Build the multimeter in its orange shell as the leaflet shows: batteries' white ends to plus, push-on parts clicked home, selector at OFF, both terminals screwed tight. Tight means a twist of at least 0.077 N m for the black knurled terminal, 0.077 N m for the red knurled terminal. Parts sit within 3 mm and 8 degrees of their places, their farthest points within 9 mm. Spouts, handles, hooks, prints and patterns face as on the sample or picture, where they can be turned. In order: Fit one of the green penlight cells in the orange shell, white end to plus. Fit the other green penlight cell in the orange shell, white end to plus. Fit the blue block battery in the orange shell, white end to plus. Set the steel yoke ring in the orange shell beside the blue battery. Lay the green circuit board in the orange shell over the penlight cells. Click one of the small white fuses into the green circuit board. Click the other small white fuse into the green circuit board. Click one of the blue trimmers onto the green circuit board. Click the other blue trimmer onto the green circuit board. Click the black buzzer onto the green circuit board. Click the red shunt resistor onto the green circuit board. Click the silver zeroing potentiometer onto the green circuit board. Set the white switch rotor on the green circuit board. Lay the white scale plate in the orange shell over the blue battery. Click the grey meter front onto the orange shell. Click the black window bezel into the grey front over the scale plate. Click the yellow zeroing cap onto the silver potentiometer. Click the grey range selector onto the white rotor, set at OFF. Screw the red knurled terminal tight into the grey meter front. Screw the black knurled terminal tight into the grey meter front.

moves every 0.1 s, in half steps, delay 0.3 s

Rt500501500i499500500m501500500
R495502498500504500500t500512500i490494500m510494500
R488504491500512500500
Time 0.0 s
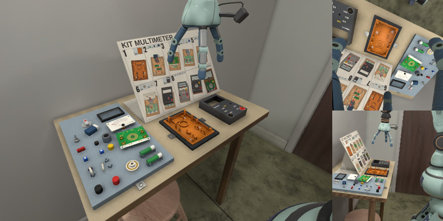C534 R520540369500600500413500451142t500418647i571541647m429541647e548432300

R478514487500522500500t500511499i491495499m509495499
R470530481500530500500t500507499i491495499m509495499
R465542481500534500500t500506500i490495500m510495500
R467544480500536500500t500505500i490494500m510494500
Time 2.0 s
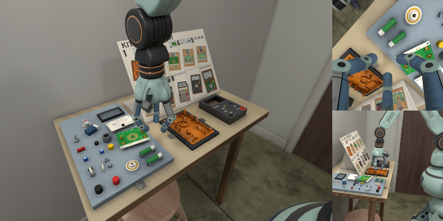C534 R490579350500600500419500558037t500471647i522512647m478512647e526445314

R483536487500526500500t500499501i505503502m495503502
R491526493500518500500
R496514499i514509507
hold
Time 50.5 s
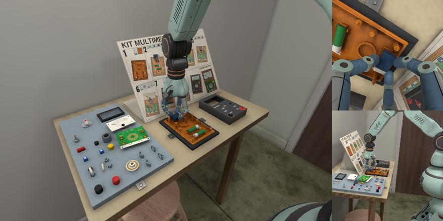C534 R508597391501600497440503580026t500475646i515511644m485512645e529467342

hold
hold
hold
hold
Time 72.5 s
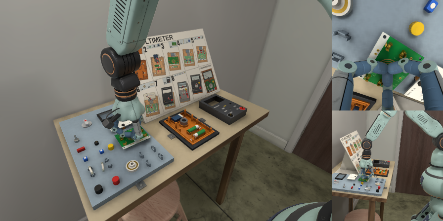C534 R471598360500600500441500581000t500492632i507504632m493504632e509465326

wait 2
R503490501
R509482501
R534478505
R561482510
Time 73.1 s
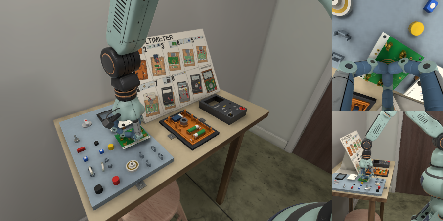C534 R471598360500600500441500581000t500492633i507504632m493504632e509464326

R581488518500498500500
R590494519
R594496519499498498500
R596498519
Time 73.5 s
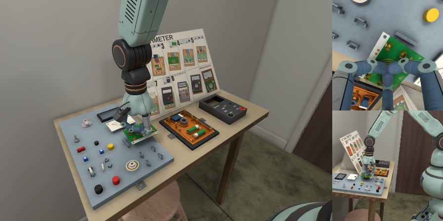C534 R480594362500600500441500581000t500492633i507504632m493504632e514460325

R595498517500498500500t500503498i496498497m504497497
R593498518
R587500518501498497500
R576502515501498497500
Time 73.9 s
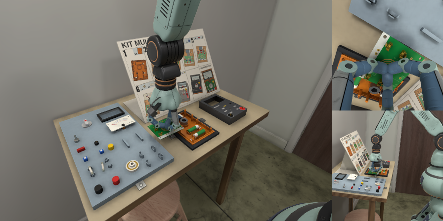C534 R501593366500600500440500580000t500492633i507504632m493504632e524456328

R560504513
R545508507
R527512505
R514512503
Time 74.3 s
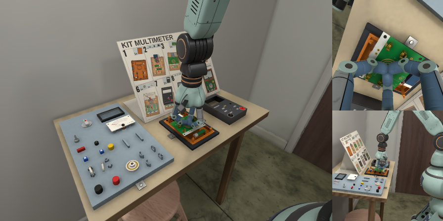C534 R519593369500600500438500579000t500492633i507504632m493504632e533453331

hold
hold
hold
R500502500499498498500
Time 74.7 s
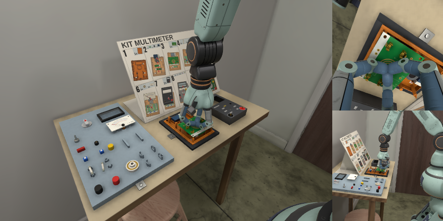C534 R524595370500600500438500579000t500492633i507504632m493504632e536454333

R500506500499496496500
R500508500
R500510500
R500510500
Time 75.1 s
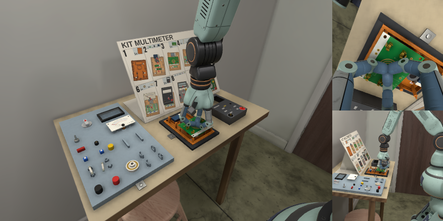C534 R524595370501600500438501578000t500492633i507504632m493504632e536455334

R500510500
R500510500
hold
R500500500
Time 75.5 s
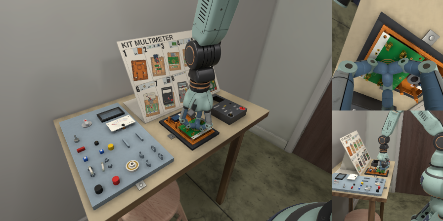C534 R524598370502600500437501578000t500492633i507504632m493504632e535456335

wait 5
Rt500502498i497498497m503498498
R499500498t500501499i499499499m501499499
Rt500499500i501500500m499500500
Rt500497500i503502500m497502500
Rt500495500i504503500m496502500
Rt500493500i505503500m495503500
Rt500496500
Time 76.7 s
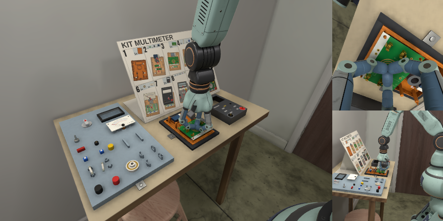C534 R524598370502600500437501578002t500492632i508504632m492504633e535457335

Rt500498500m498501500
hold
hold
R500486500500498500500
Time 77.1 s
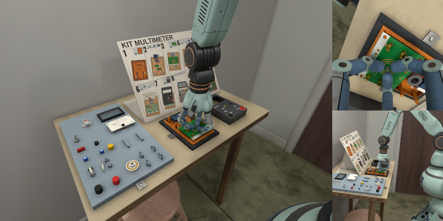C534 R524598370502600500437501578014t500485632i513508632m487507633e535457335

R495476498500496500500
R471474485498482501500
R445478471498464501500
R424488459500452500500
R413498453501450502500
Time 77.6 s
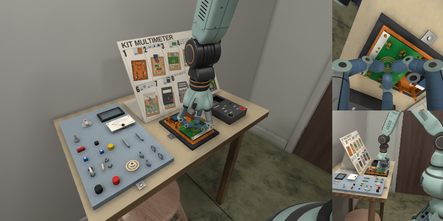C534 R524596370502600500436501577014t500485632i513508632m487507633e535455334

R408504450499448503500
R410504449498446501500
R410504449498446501500
R408504452499448503500
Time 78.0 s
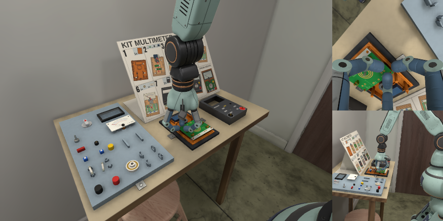C534 R508593362501600500415501553014t500485632i513508632m487507633e528453328

R408504450499446503500
R410504449501446502500
R410504451501448502500
R410504451499448503500
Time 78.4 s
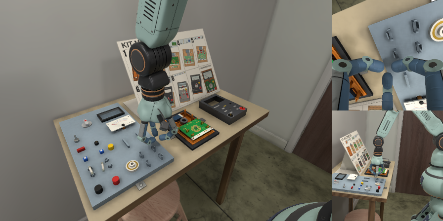C534 R491594352501600500402501520014t500485632i513508632m487507633e517454322

R418504455498452501500
R426506459499456503500
R441510466499464503500
R453512474501472502500
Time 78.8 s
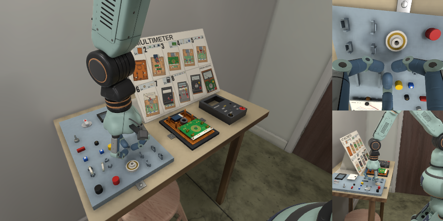C534 R469595340501600500403501475014t500485632i513508632m487507633e507458316

R471514485500482500500
R487512492500490500500
R495508498
hold
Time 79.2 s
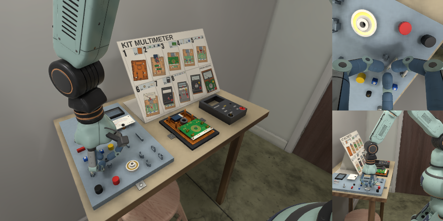C534 R455597333500600500414500449014t500485632i513508632m487507633e500462312

hold
hold
R500500500500496500500t500496500i503502500m497502500
R500502500500492500500
R500504500500492500500m497502500
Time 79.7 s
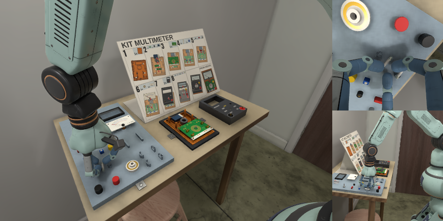C534 R453598332500600500416500445014t500485632i513508632m487507633e498464311

R500506500
R500508500500498500500
R500508500
R500508500
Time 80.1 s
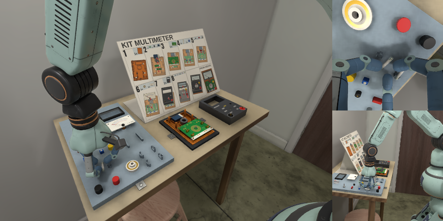C534 R453599332500600500419500441021t500481632i516509632m484509633e498464311

R500508500
R500506500
R500504500
R500500500
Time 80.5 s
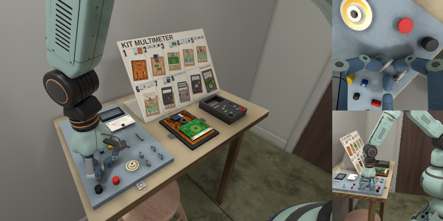C534 R453600332500600500419500441022t500481632i516510632m484509633e497465312

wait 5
Rt500505500i496498500m504498500
hold
Rt500505500i496497500m504498500
Rt500504500i496497500m504498500
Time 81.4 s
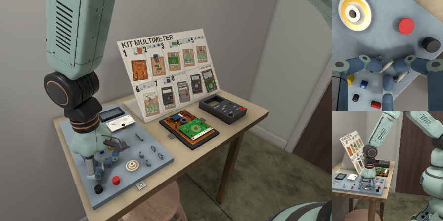C534 R453601332500600500419500441022t500481632i516510632m484509632e497465312

Rt500504500i496497500m504498500
Rt500504500i496498500m504498500
Rt500499500i496498500m504497500
Ri495497500m504497500
